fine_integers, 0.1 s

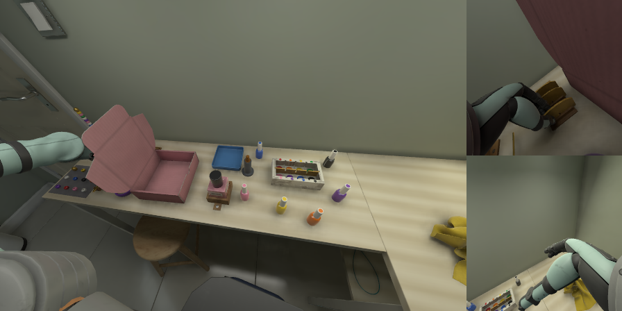R 359 -242 402, 49 56 -67, 72 -69 -4, 81, tips 13 -10 103, 18 89 104, 3 90 105. L 421 549 33, 3 -20 -98, -99 -16 0, 6, tips 12 -29 105, 18 -48 106, 3 -49 105. Base. Head 19 36. Camera 195 30 473, 60 27 -75, 32 -94 -8
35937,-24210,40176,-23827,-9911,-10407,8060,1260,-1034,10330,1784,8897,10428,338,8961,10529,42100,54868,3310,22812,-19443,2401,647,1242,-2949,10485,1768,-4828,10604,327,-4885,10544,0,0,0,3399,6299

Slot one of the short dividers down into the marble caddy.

35910,-24222,40185,-23813,-9898,-10413,8060,1258,-1031,10331,1784,8896,10429,337,8961,10529,42094,54880,3369,22808,-19443,2399,40,1243,-3489,10478,1767,-4192,10550,327,-4398,10542,-11,7,1,3385,6281
